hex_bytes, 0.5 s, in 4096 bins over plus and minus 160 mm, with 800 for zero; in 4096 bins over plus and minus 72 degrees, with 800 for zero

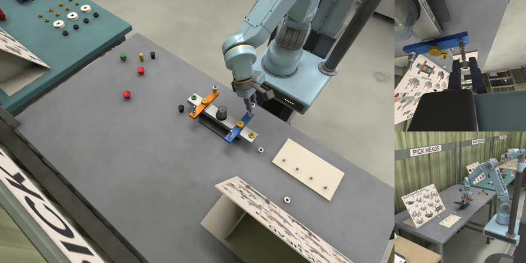R 179 647 476, 31 92 -25, 63 0 77, 15. Base. Camera 775, 1 86 50, 100 -1 0

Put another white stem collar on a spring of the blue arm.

8507FF8FE800800800FFF800800800
